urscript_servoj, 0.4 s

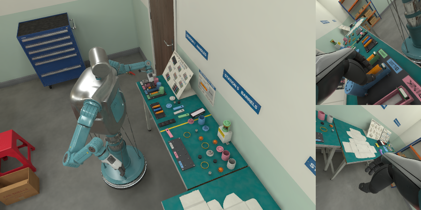R joints -22 50 63 132 59 -101 23, 287 -521 330, 1 0 -100, 91 -42 1, 38, tips 15 20 125, 21 73 125, 4 73 125. L joints -16 46 32 71 91 -88 -100, 256 534 59, 5 -8 -100, -50 86 -9, 13, tips 15 -33 124, 21 -60 125, 4 -61 125. Torso joints 398. Base. Camera 712 -1126 1536, -17 68 -71, 98 17 -7
servoj([-0.3753, 0.8684, 1.0968, 2.3059, 1.0263, -1.7630, 0.3967]) # right
rq_move(154) # right
set_thumb([0.015, 0.020, 0.125]) # right
set_index([0.021, 0.073, 0.125]) # right
set_middle([0.004, 0.073, 0.125]) # right
servoj([-0.2716, 0.8000, 0.5589, 1.2373, 1.5891, -1.5343, -1.7449]) # left
rq_move(221) # left
set_thumb([0.015, -0.033, 0.124]) # left
set_index([0.021, -0.060, 0.125]) # left
set_middle([0.004, -0.061, 0.125]) # left
set_torso([0.398])
set_base([0.000, 0.000, 0.0000])

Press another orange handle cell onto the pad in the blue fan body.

servoj([-0.2615, 0.7861, 0.5481, 1.2191, 1.5786, -1.5144, -1.7516]) # left
rq_move(254) # left
set_thumb([0.017, -0.047, 0.120]) # left
set_index([0.020, -0.051, 0.122]) # left
set_middle([0.004, -0.057, 0.123]) # left
set_base([0.000, 0.000, -0.0001])
